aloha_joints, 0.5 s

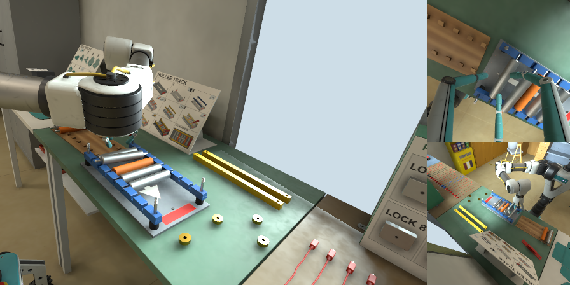R joints 95 43 -80 107 -87 100 -35, 470 -118 88, -2 0 -100, 16 -99 0, 60, tips 0 -36 199, 32 18 199, -32 18 199. Torso joints 281. Base. Camera 210 -890 453, 62 68 -38, 77 -62 16
[1.656, 0.757, -1.394, 1.875, -1.515, 1.747, -0.608, 0.34, 0.000, -0.036, 0.199, 0.032, 0.018, 0.199, -0.032, 0.018, 0.199, 0.281, 0.000, 0.000, 0.000]

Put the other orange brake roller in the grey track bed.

[1.687, 0.445, -1.421, 1.806, -1.506, 1.730, -0.387, 0.35, 0.000, -0.037, 0.200, 0.032, 0.018, 0.199, -0.032, 0.018, 0.199, 0.281, 0.000, 0.000, 0.000]
